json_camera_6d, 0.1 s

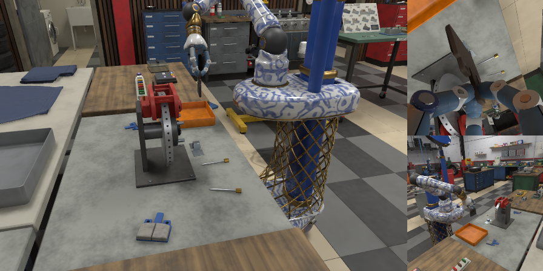R -20 -241 1138, 11 98 -16, 63 -19 -76, 0, tips 0 -7 145, 10 6 146, -6 2 144. Base. Camera 1318, -1 -89 -46
{"arm": {"position": [-0.020, -0.241, 1.138], "rotation": [0.772, 0.015, 0.635, 0.625, -0.192, -0.756], "gripper": 0.000, "thumb": [0.000, -0.007, 0.145], "index": [0.010, 0.006, 0.146], "middle": [-0.006, 0.002, 0.144]}, "base": [0.000, 0.000, 0.000]}

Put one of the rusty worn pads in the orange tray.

{"arm": {"position": [-0.006, -0.233, 1.192], "rotation": [0.777, 0.008, 0.629, 0.620, -0.183, -0.763], "gripper": 0.011, "thumb": [0.000, 0.009, 0.135], "index": [-0.014, -0.008, 0.129], "middle": [0.013, -0.008, 0.130]}, "base": [0.000, 0.000, 0.000]}
